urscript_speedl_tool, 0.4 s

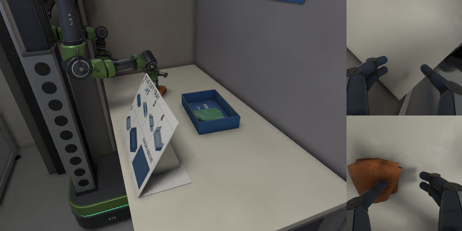R -128 582 1191, 1 100 6, -15 6 -99, 65, tips 0 -44 146, 12 38 147, -12 38 147. L -403 512 1369, 34 93 15, -59 34 -74, 66, tips 0 42 146, 12 -41 146, -12 -41 147. Base. Camera 625, -2 53 85, 100 4 0

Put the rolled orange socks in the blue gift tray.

speedl(in_tool([0.000, -0.072, -0.062, -0.14, -0.01, 0.00]), a=5) # right
rq_move(121) # right
set_thumb([0.000, 0.016, 0.000]) # right
set_index([0.000, 0.000, 0.000]) # right
set_middle([0.000, 0.000, 0.000]) # right
speedl(in_tool([0.000, 0.000, 0.000, 0.00, 0.00, 0.00]), a=5) # left
rq_move(120) # left
set_thumb([0.000, 0.000, 0.000]) # left
set_index([0.000, 0.000, 0.000]) # left
set_middle([0.000, 0.000, 0.000]) # left
set_base([0.000, 0.000, 0.000])
